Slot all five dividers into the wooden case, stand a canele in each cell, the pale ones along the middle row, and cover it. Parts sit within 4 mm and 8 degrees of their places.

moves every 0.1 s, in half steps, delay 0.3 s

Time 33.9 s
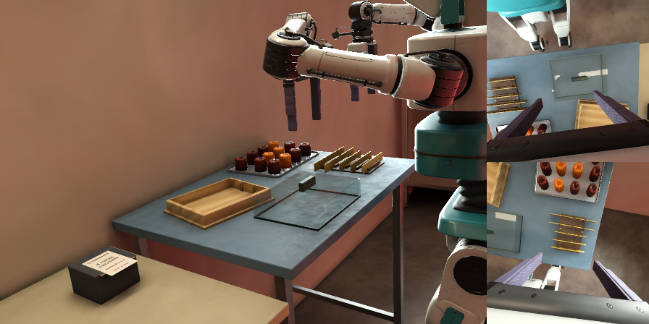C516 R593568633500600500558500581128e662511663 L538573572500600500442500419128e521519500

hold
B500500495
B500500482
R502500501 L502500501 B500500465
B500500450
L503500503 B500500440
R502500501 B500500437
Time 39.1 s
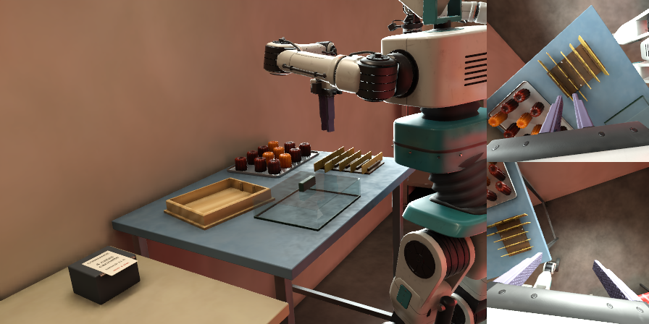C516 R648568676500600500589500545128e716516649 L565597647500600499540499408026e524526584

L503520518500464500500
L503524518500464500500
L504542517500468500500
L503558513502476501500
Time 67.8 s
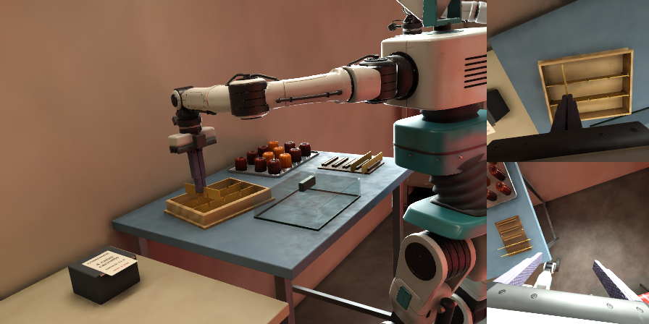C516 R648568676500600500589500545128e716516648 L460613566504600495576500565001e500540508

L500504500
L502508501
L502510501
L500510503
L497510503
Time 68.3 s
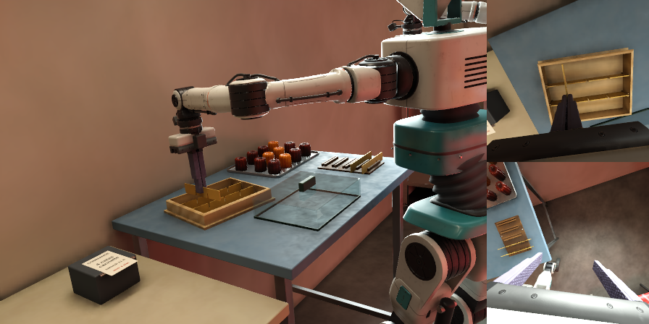C516 R648568676500600500589500545128e716516648 L460613566504600495576500565001e500540508

L497506503502500501500
L497506503503500503500
L500510500505500504500
L501512498505500504500
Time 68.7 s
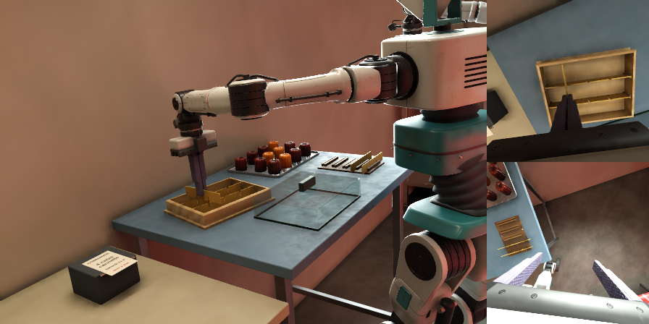C516 R648568676500600500589500545128e716516648 L460615566504600495576500565001e500541508

L501510498503500503500
L500510500503500503500
L500512500
L501510498502500501500
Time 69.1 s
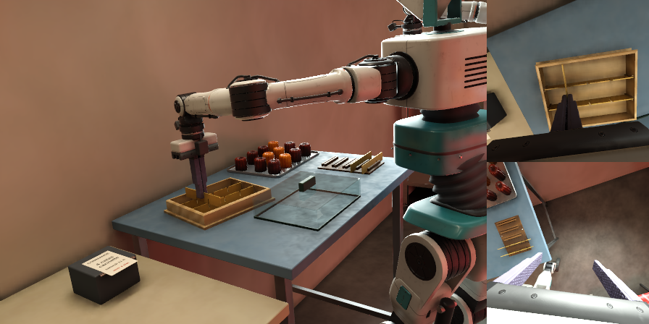C516 R648568676500600500589500545128e716516648 L460617566502600498576500565001e501541506

L501510498502500501500
L498512499
L498512499
L500512500
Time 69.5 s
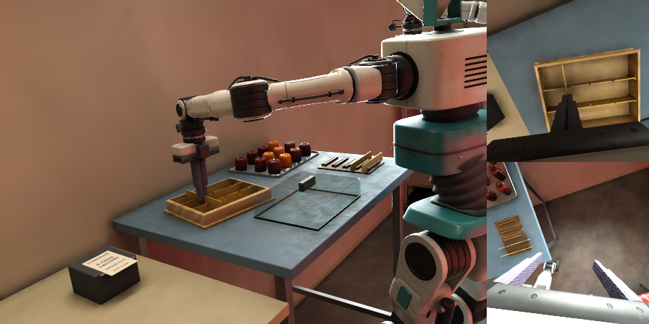C516 R648568676500600500589500545128e716516648 L460620566500600500576500565001e501541505

L500510500
L500510500
hold
hold
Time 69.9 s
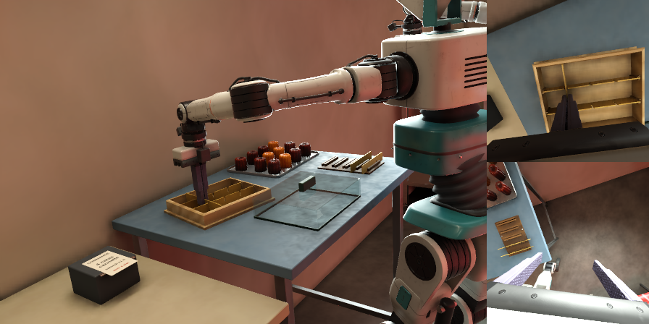C516 R648568676500600500589500545128e716516648 L460622566500600500576500565001e501542505

L500500500500500500519
hold
hold
hold
L500498500500500500506
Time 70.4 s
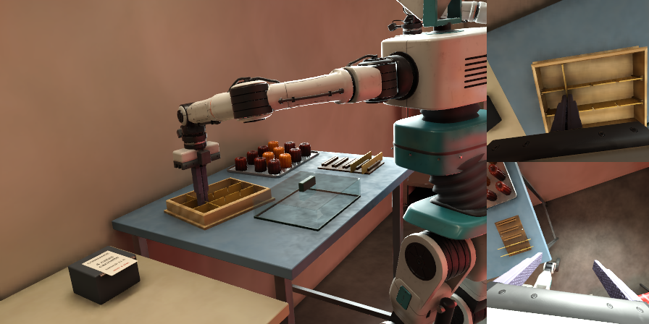C516 R648568676500600500589500545128e716516648 L460624566500600500576500565001e501542505

L500488500
L502472501
L512448507500504500500
L530434517500508500500
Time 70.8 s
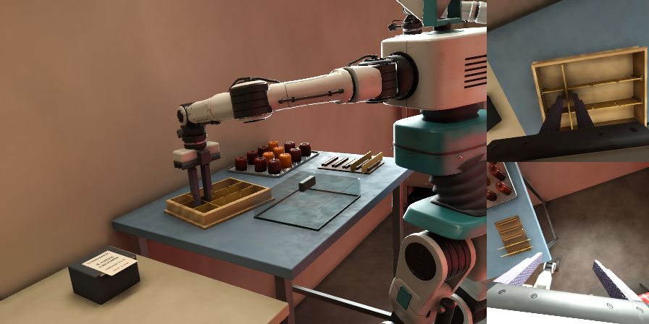C516 R648568676500600500589500545128e716516648 L460623566500600500576500565026e501542505

L559454533500518500500
L584482546500526500500
L596496550498528499500
L597500552498528499500
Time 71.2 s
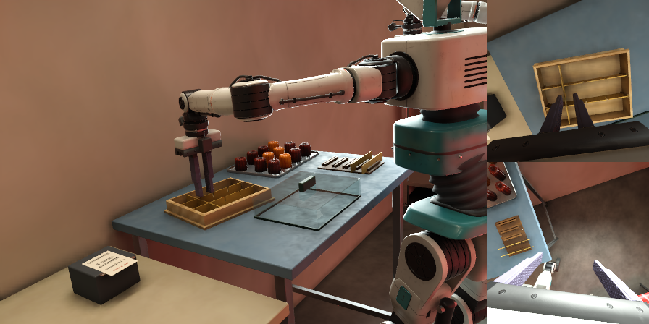C516 R648568676500600500589500545128e716516648 L463613568500600500578500563026e502541503

L596502553498528499500
L595500552501528498500
Re500500500 L596500550501528498500e490492541
L596500550500528497500
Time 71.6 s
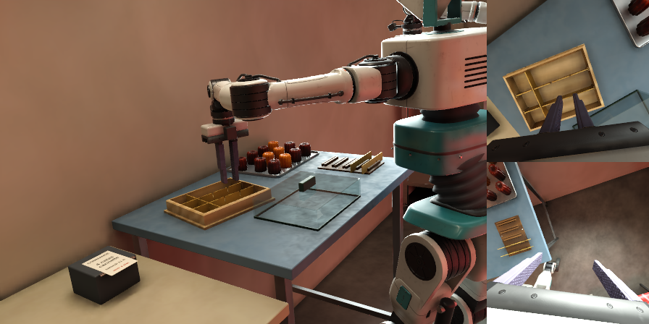C516 R648568676500600500589500545128e716516648 L480611577499600500588501548026e501541506

L596500553500530497500
L596502553501530498500
L595500552500528500500
L596500550500528500500
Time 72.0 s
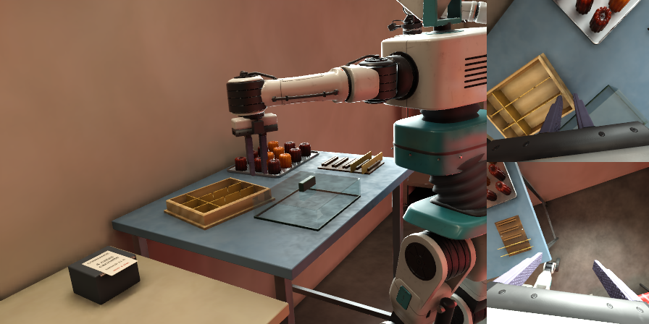C516 R648568676500600500589500545128e716516648 L502611589499600500596501528026e499540515

L597500552501528498500e507496586
L596500553501528498500e511494590
L595500552501528498500e520496595
L595500552501528498500e528500595
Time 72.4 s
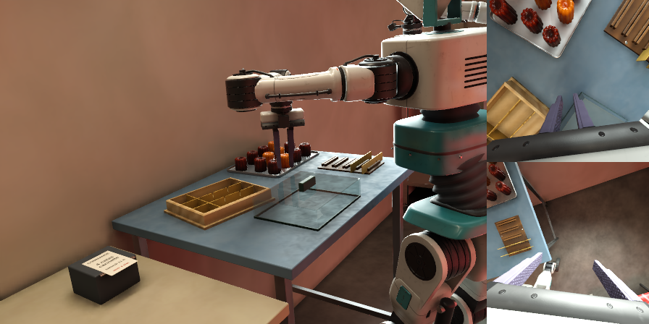C516 R648568676500600500589500545128e716516648 L526611602499600500600501502026e498540533

L596500553501528498500e536500597
L597500552501528498500e545500597
L596500550500528500500e548498589
L595500552501530498500
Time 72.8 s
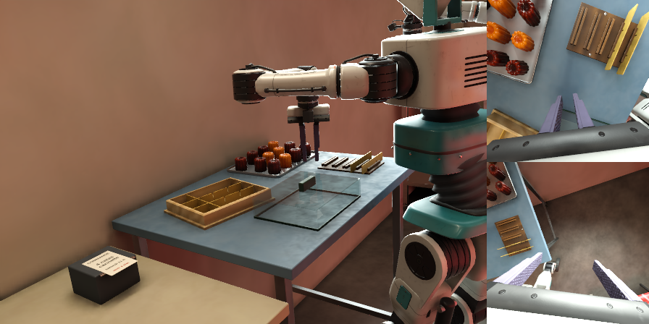C516 R648568676500600500589500545128e716516648 L547611613499600500598501481026e502539554

L595498552501530498500
L595500552501528498500
L588504547501526498500
L577508542501522498500
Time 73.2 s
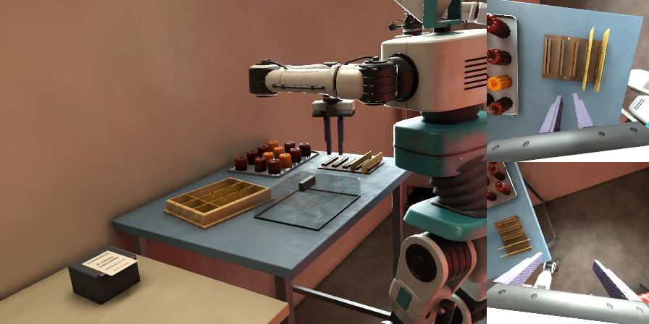C516 R648568676500600500589500545128e716517648 L569611625499600500591500459026e514539575

L548516527500514500500
L518524510
L503516503
L500506500501500498500
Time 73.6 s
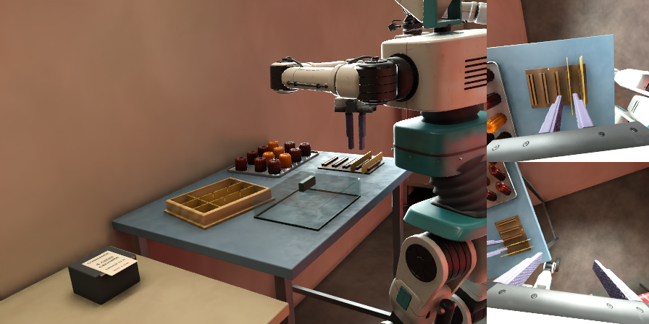C516 R648568676500600500589500545128e716517648 L589612635500600500581500442026e529540590

hold
hold
hold
Re502490501 L500508500
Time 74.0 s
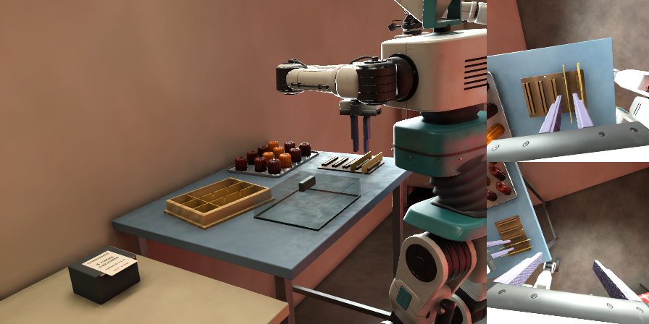C516 R648568676500600500589500545128e716517648 L591615637500600500580500440026e532542592

L500520500
L500530500
L498536499
L500530500
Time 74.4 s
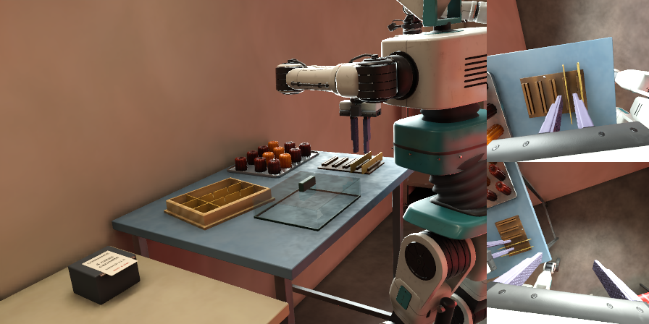C516 R648568676500600500589500545128e716516648 L591616637500600500580500440026e531542592

L501522498
L498512499
hold
L500500500
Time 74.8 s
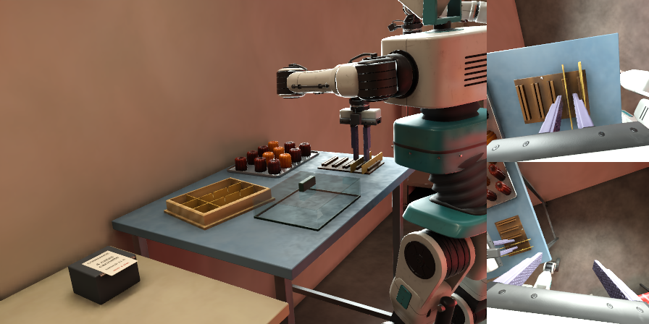C516 R648568676500600500589500545128e716516648 L591623636500600500580500440026e532545592

L502500501501500498474
hold
hold
hold
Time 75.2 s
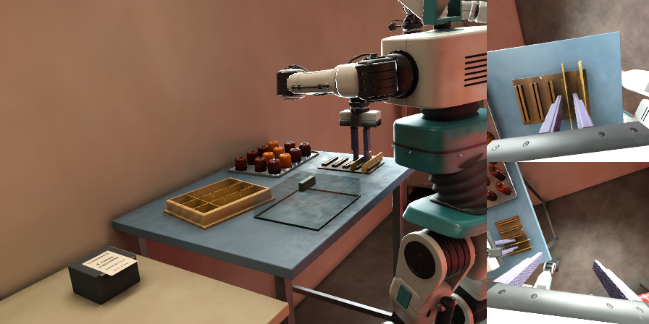C516 R648568676500600500589500545128e716516648 L591624636500600500580500440026e532546592

hold
hold
hold
hold
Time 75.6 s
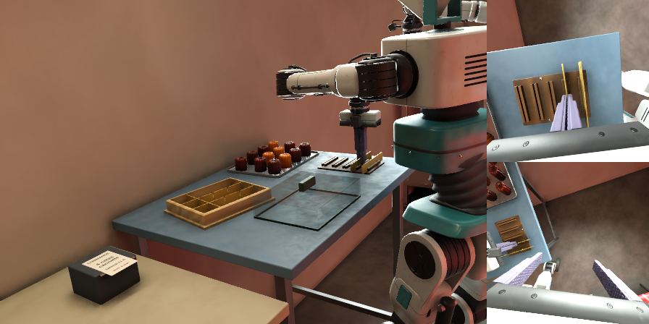C516 R648568676500600500589500545128e716516648 L591624637501600500580500440002e531546591

L500488500
L498472499
L497446497
L491430495499496502500
L463438482499488502500
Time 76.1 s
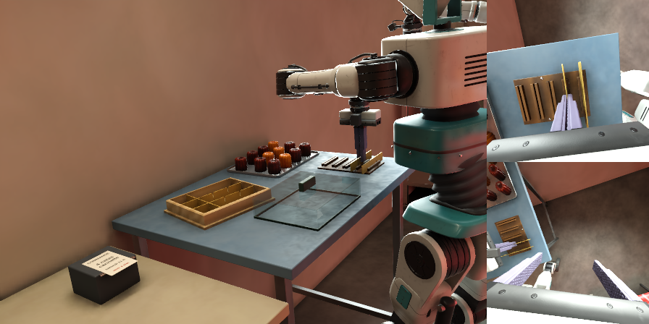C516 R648568676500600500589500545128e716516648 L591622637501600500580500440001e531545591

L434456467498480499500
L415478456498472499500
L409494453498470499500
L409500453497470500500
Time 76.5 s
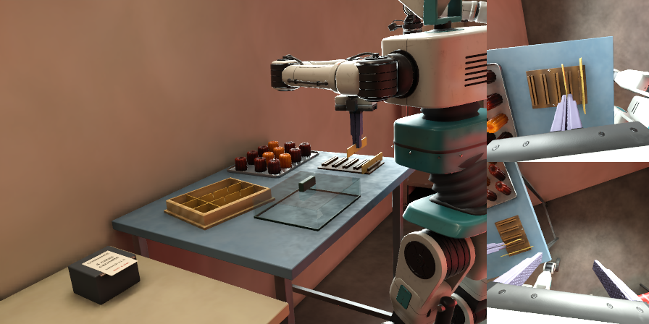C516 R648568676500600500589500545128e716516648 L585609634500600500583500445001e528538589

L409502453497470500500
L409502453497470500500
L407500452497470500500
L407498452497470500500e465496417
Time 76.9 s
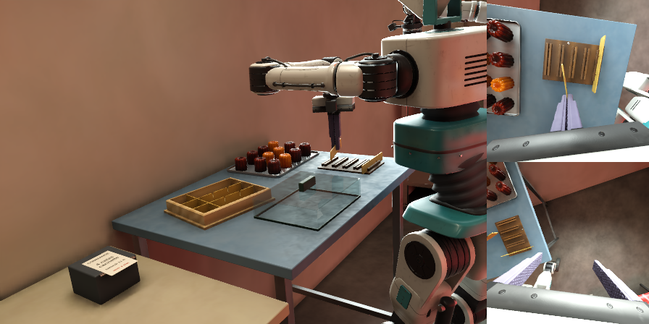C516 R648568676500600500589500545128e716516648 L565607623501600500594499465001e512537573

L409500453497472500500e471496416
L409500453497472500500e476500416
L410500452497470500500e484500419
L409500453497470500500e488500420
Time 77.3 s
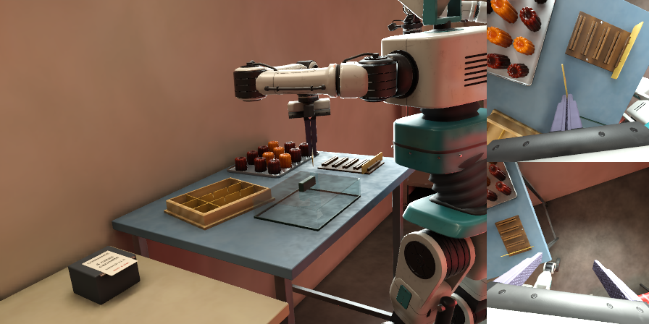C516 R648568676500600500589500545128e716516648 L547607614502600499599498485001e502538554

L409500453499470502500e494500428
L406500454497470503500
L406500454497470500500
L409500453497470500500
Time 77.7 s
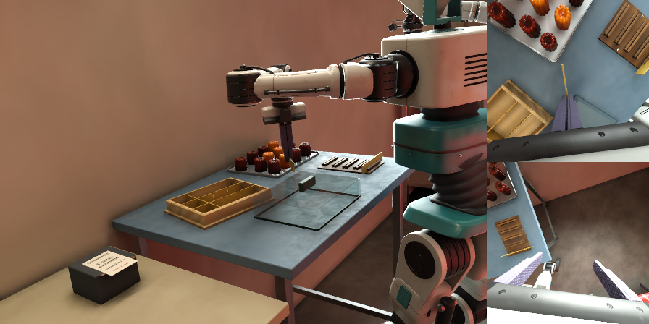C516 R648568676500600500589500545128e716516648 L524607602503600498599497511001e498538535

L409500453497470503500
L409500453497470503500
L409500453497472500500
L409500453497472500500
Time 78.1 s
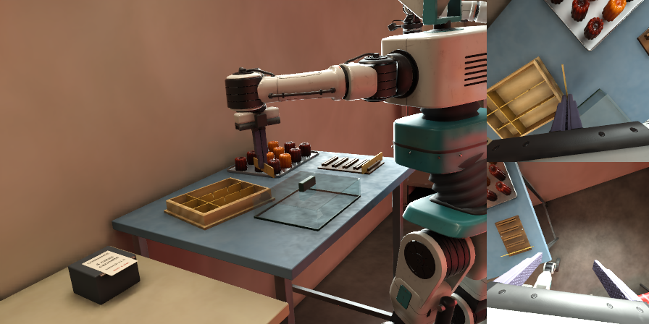C516 R648568676500600500589500545128e716516648 L506607593504600497595498531001e498538520

L410502455499470502500
L419508459499474502500
L434516467497478503500
L461524481497488503500
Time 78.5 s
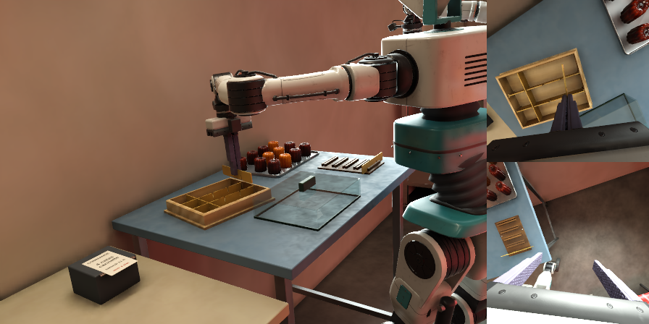C516 R648568676500600500589500545128e716516648 L483607581504600496584499554001e499539512

L485526493499496502500
L498514499
hold
L500500500
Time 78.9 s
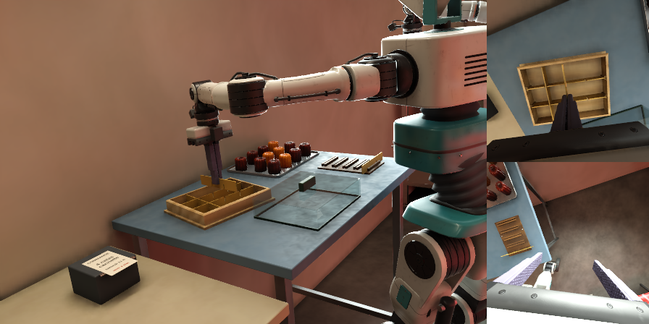C516 R648568676500600500589500545128e716516648 L471612575504600495576500565001e500540510

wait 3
L502502501
L500508503
L499512502
L499510502
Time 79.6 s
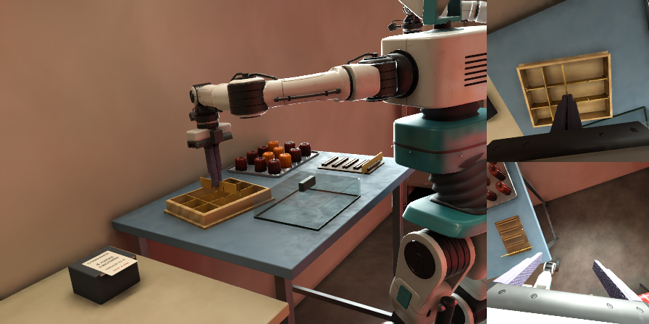C516 R648568676500600500589500545128e716516648 L471613575504600495576500565001e500540510

L499508502
L497506503
L497506503
L499510502503500503500
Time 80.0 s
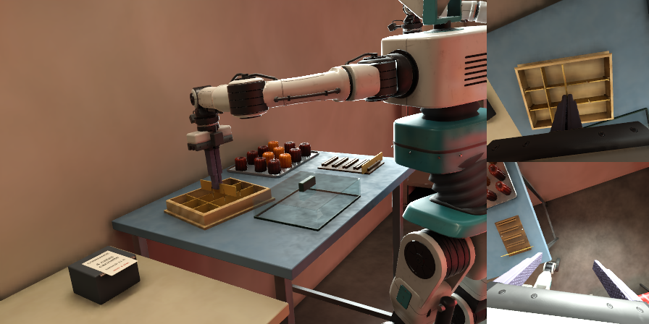C516 R648568676500600500589500545128e716516648 L471615576504600495576500565001e500540511

L500512500506500505500
L501510498505500504500
L500510500503500503500
L500510500
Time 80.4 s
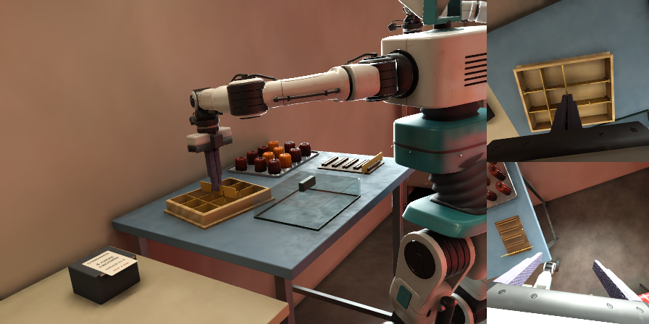C516 R648568676500600500589500545128e716516648 L470616576503600496576500565001e500541511

L501510498502500501500
L501512498502500501500
L500512500
L500512500
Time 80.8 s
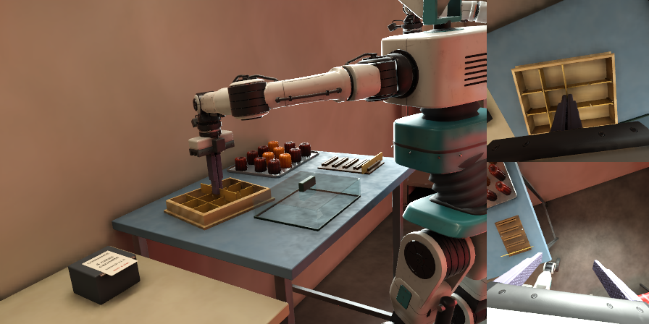C516 R648568676500600500589500545128e716516648 L470619576501600499576500565001e500541509

L500512500
L500510500
L500510500
L500508500
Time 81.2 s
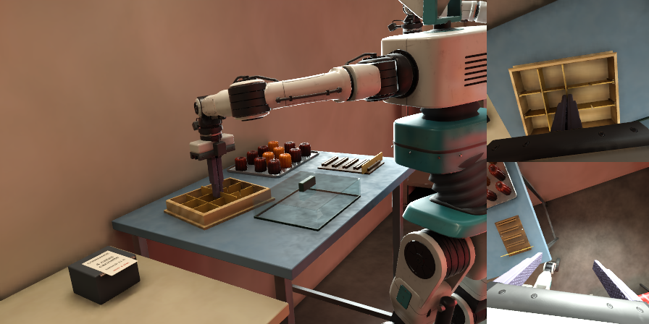C516 R648568676500600500589500545128e716516648 L470621576500600500576500565001e500541508

hold
hold
L500502500500500500519
hold
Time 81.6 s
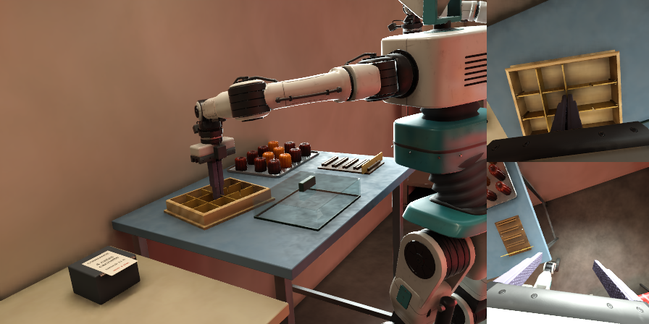C516 R648568676500600500589500545128e716516648 L471623576500600500576500565001e500542508

hold
hold
L500500500
hold
L500496500500500500506
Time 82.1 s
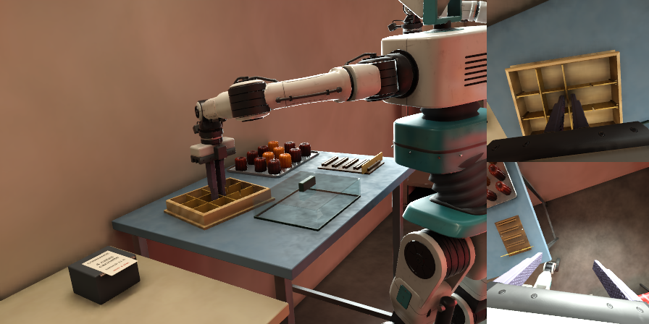C516 R648568676500600500589500545128e716516648 L470624576500600500576500565020e500542508

L500486500
L502472501
L509448505500504500500
L525436510500508500500
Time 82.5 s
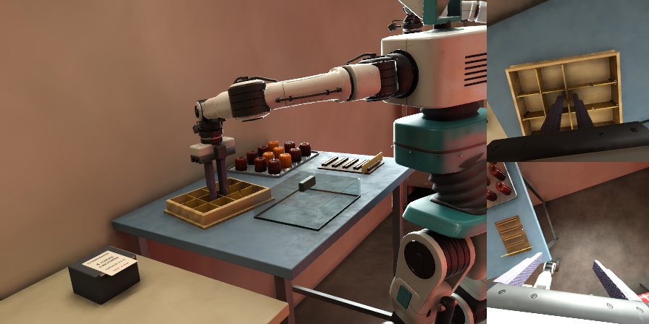C516 R648568676500600500589500545128e716516648 L471623576500600500576500565026e500542508

L556454523500516500500
Re500500500 L583480535500524500500e498490509
L593494541500528500500
L595498542501530498500
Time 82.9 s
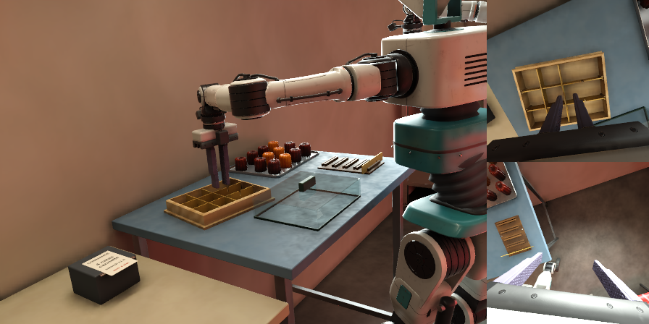C516 R648568676500600500589500545128e716516648 L475612578499600500579500562026e500540507

L596502540500530497500
L596500540498528499500
L595500542498528499500
L595500542501530498500
